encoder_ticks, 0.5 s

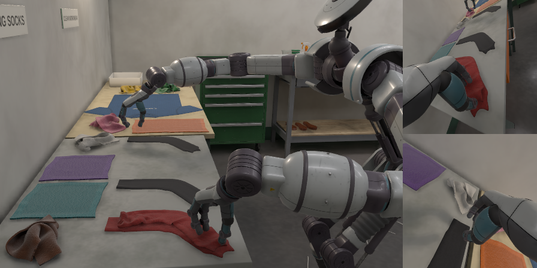R joints 113 55 -88 73 70 -51 30, 924 -472 885, -1 0 -100, 100 -8 -1, 40, tips 21 28 153, 30 88 155, 6 88 154. L joints 54 67 -21 97 96 -67 -44, 675 457 841, 1 -3 -100, -58 82 -3, 50, tips 21 -23 153, 30 -93 155, 6 -93 154. Torso joints 391. Base. Camera 817 1332 1394, -12 -95 -30, -99 12 1
3332,2677,1045,2880,2844,1464,2384,40,21,28,153,30,88,155,6,88,154,2661,2815,1806,3151,3143,1284,1545,50,21,-23,153,30,-93,155,6,-93,154,391,0,0,2048

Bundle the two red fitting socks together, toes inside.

3332,2676,1045,2879,2845,1464,2384,40,21,28,153,30,88,155,6,89,154,2652,2801,1799,3140,3131,1296,1534,45,22,-28,152,30,-90,154,6,-92,154,391,0,0,2048
